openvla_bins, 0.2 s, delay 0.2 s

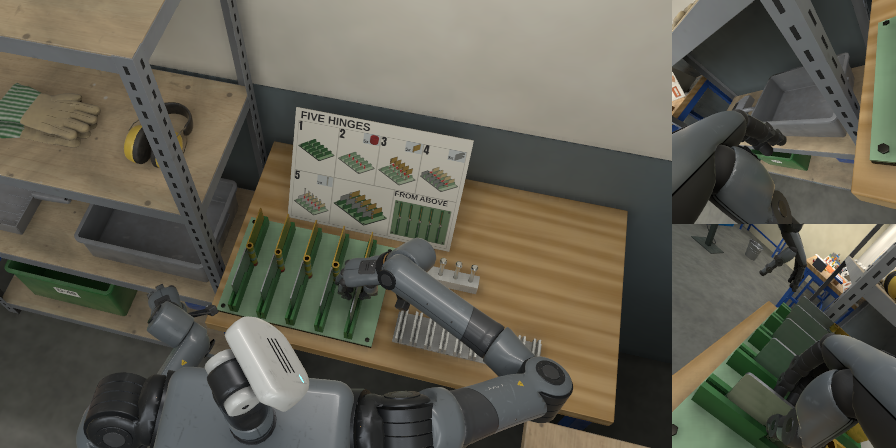R 45 159 1578, -4 49 87, -98 -20 7, 14, tips 17 31 123, 25 62 124, 6 62 125, -13 40 65. L -363 211 1605, 3 51 86, 48 75 -46, 96, tips 17 13 122, 29 -106 123, 6 -107 125, -18 -107 121. Base. Camera 1537, -3 -50 -86

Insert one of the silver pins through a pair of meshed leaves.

128 124 122 128 128 128 37 128 128 128 128 128 128 128 128 128 128 128 128 128 128 128 128 128 128 255 128 128 128 128 128 128 128 128 128 128 128 128 128 128 128
